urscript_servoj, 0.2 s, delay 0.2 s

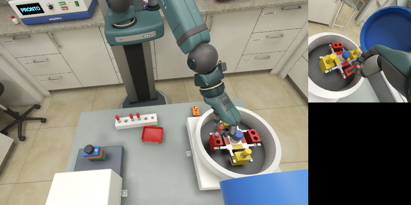R joints -22 46 82 12 -1, 696 277 203, 4 1 -100, 92 39 4, 9, tips 15 35 124, 24 57 126, 7 59 125. Torso joints 708. Base. Camera 900 64 669, -60 2 -80, 15 99 -8
servoj([-0.3892, 0.8077, 1.4378, 0.2074, -0.0190])
rq_move(232)
set_thumb([0.015, 0.035, 0.124])
set_index([0.024, 0.057, 0.126])
set_middle([0.007, 0.059, 0.125])
set_torso([0.708])
set_base([0.000, 0.000, 0.0000])

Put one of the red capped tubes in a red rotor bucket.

servoj([-0.3899, 0.8712, 1.4366, 0.1454, -0.0190])
rq_move(255)
set_thumb([0.016, 0.042, 0.122])
set_index([0.023, 0.053, 0.125])
set_middle([0.007, 0.057, 0.124])
set_base([0.000, 0.000, 0.0001])
